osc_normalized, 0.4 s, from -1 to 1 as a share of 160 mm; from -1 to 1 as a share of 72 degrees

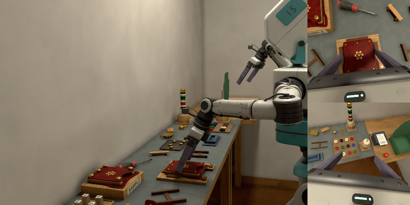R 462 -330 1132, 57 -3 -82, -6 -100 0, 128. L 358 526 886, 40 13 -91, 31 -95 0, 128. Base. Camera -331 1575 1338, 61 -77 -16, -79 -62 -4

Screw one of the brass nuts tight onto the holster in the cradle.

[0.000, 0.000, 0.000, 0.000, 0.000, 0.000, -1.00, 0.096, -0.139, 0.195, -0.035, 0.012, 0.070, -1.00, 0.000, 0.000, 0.000]
